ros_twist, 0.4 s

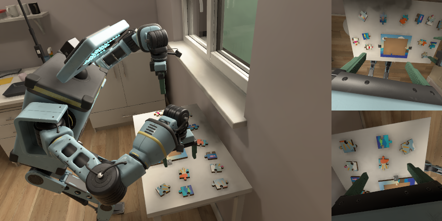R 541 -275 108, 0 -1 -100, -97 -25 0, 110. L 499 1 305, 0 0 -100, 0 -100 0, 110. Base. Camera 522 -898 743, -2 84 -54, 99 -4 -9

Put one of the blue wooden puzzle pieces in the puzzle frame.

right_twist: {linear: {x: 0.003, y: 0.004, z: -0.015}, angular: {x: 0.01, y: 0.00, z: -0.05}}
right_gripper: {position: 0.083}
left_twist: {linear: {x: 0.028, y: 0.043, z: -0.061}, angular: {x: 0.00, y: 0.00, z: -0.11}}
left_gripper: {position: 0.082}
cmd_vel: {linear: {x: 0.000, y: 0.000}, angular: {z: 0.000}}
